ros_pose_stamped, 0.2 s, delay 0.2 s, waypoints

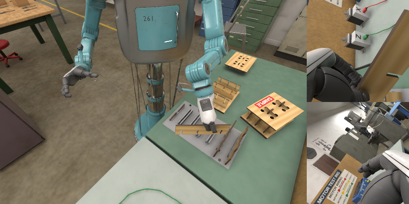R 382 -329 1227, 76 63 16, 65 -76 -4, 96, tips 15 -12 123, 21 106 124, 4 106 125. L 549 137 1081, 7 41 -91, -99 17 0, 2, tips 15 -39 124, 21 -55 125, 5 -56 125. Base. Camera 837 -117 1587, -66 8 -74, 14 99 -2
right_pose: {position: {x: 0.3818, y: -0.3286, z: 1.2271}, orientation: {x: -0.615, y: -0.208, z: -0.710, w: 0.274}}
right_gripper: {position: 0.0960}
right_thumb: {thumb_x: 0.0150, thumb_y: -0.0120, thumb_z: 0.1231}
right_index: {index_x: 0.0212, index_y: 0.1056, index_z: 0.1243}
right_middle: {middle_x: 0.0040, middle_y: 0.1063, middle_z: 0.1253}
left_pose: {position: {x: 0.5491, y: 0.1374, z: 1.0813}, orientation: {x: -0.631, y: 0.747, z: 0.136, w: 0.161}}
left_gripper: {position: 0.0017}
left_thumb: {thumb_x: 0.0151, thumb_y: -0.0388, thumb_z: 0.1244}
left_index: {index_x: 0.0210, index_y: -0.0552, index_z: 0.1253}
left_middle: {middle_x: 0.0046, middle_y: -0.0559, middle_z: 0.1251}
base: {forward: 0.0000, left: 0.0000, turn_left: 0.000}

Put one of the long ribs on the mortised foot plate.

right_pose: {position: {x: 0.3816, y: -0.3290, z: 1.2270}, orientation: {x: -0.615, y: -0.208, z: -0.710, w: 0.275}}
left_pose: {position: {x: 0.5404, y: 0.1476, z: 1.0866}, orientation: {x: -0.573, y: 0.797, z: 0.125, w: 0.144}}
left_gripper: {position: 0.0000}
left_thumb: {thumb_x: 0.0162, thumb_y: -0.0489, thumb_z: 0.1212}
left_index: {index_x: 0.0206, index_y: -0.0494, index_z: 0.1234}
left_middle: {middle_x: 0.0039, middle_y: -0.0532, middle_z: 0.1243}
base: {forward: 0.0000, left: 0.0001, turn_left: 0.000}
